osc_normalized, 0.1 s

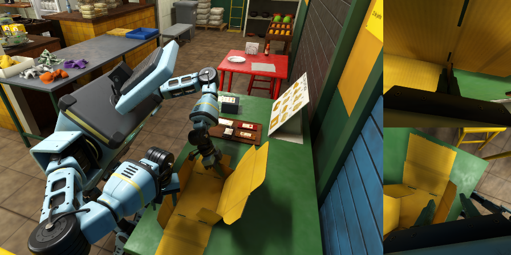R 389 -202 121, 1 0 -100, -84 -55 -1, 60. L 534 94 40, 55 -1 -83, 1 100 0, 3. Base. Camera 643 -661 810, -26 78 -57, 94 33 1

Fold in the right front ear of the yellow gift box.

[-0.034, -0.007, -0.052, -0.007, 0.003, -0.081, -0.08, -0.015, 0.002, -0.015, -0.001, -0.108, -0.011, 1.00, 0.000, 0.000, 0.000]
